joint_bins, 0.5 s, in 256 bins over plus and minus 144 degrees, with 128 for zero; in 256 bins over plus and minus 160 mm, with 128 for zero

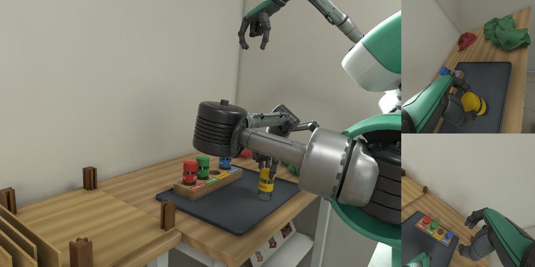R joints 149 34 -94 71 -80 97 -143, 512 -168 489, -1 -1 -100, 100 1 -1, 45, tips 16 17 124, 24 77 125, 7 77 125, -10 40 66, -21 39 60. L joints 105 10 -94 105 64 -65 61, 416 -162 97, 0 1 -100, -75 66 1, 37, tips 14 -19 124, 24 -70 125, 5 -72 125, -10 -42 56, -22 -41 51. Torso joints 227. Base. Camera 6 745 449, 59 -77 -24, -79 -62 5

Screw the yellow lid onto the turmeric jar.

128 128 128 128 128 128 128 119 128 128 128 128 128 128 128 128 128 128 128 128 128 128 128 119 128 137 113 161 129 52 58 128 128 128 128 128 128 128 128 128 128 128 128 128 128 128 128 128 128 128
